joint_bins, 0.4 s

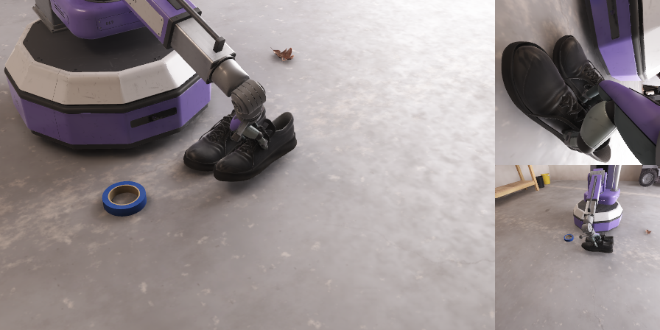R joints -13 68 126 22 -93 163, 525 195 94, 13 52 -85, -94 -22 -27, 44, tips 15 17 122, 21 77 123, 4 74 122, -12 72 119, -28 72 107. Torso joints 27. Camera 1716 -549 1109, -68 41 -61, 52 86 0

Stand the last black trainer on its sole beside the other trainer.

128 117 135 131 140 127 80 128 128 128 128 128 128 128 128 128 128 128 128 128 128 128 128
